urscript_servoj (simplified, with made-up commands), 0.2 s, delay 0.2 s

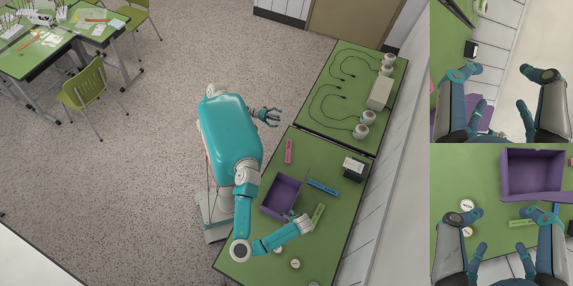R joints -42 64 47 130 96 -94 16, 192 -479 1039, 9 28 -95, 99 -8 8, 76, tips 0 -45 123, 45 0 123, 0 45 123, -45 0 123. L joints -22 2 -1 121 -91 41 -19, 384 186 993, 80 -59 8, 49 73 47, 78, tips 0 46 123, 46 0 123, 0 -45 123, -46 0 123. Torso joints 538. Base. Camera -251 -827 2501, 11 53 -84, 96 -26 -4
right: servoj([-0.7407, 1.1237, 0.8135, 2.2705, 1.6808, -1.6458, 0.2814])
right: rq_move(102)
right: set_thumb([0.000, -0.045, 0.123])
right: set_index([0.045, 0.000, 0.123])
right: set_middle([0.000, 0.045, 0.123])
right: set_ring([-0.045, 0.000, 0.123])
left: servoj([-0.3884, 0.0358, -0.0195, 2.1134, -1.5892, 0.7083, -0.3352])
left: rq_move(97)
left: set_thumb([0.000, 0.046, 0.123])
left: set_index([0.046, 0.000, 0.123])
left: set_middle([0.000, -0.045, 0.123])
left: set_ring([-0.046, 0.000, 0.123])
set_torso([0.538])
set_base([0.000, 0.000, 0.0000])

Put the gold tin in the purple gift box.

right: servoj([-0.7501, 1.0536, 0.7250, 2.1633, 1.4627, -1.6040, 0.1905])
right: rq_move(101)
right: set_thumb([0.000, -0.044, 0.123])
left: servoj([-0.2218, 0.0115, -0.1164, 2.1911, -2.4286, 1.0362, 0.4837])
left: set_index([0.045, 0.000, 0.123])
